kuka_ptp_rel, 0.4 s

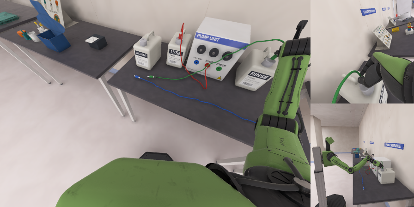R joints 45 43 79 -76 102, 652 -583 243, 81 -11 -57, -15 -99 -3, 0, tips 16 38 123, 16 56 125, 7 44 66, -10 41 58. Torso joints 608. Base. Head 4 58. Camera 118 5 549, 53 4 -85, 7 -100 0

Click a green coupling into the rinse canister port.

PTP_REL {A1 -0.72, A2 -0.13, A3 -0.65, A4 1.13, A5 0.47}
SET_index({index_x -0.4, index_y -0.7, index_z -0.5})
SET_middle({middle_x 0.1, middle_y 1.1, middle_z -2.3})
SET_ring({ring_x 0.0, ring_y 1.0, ring_z -1.5})
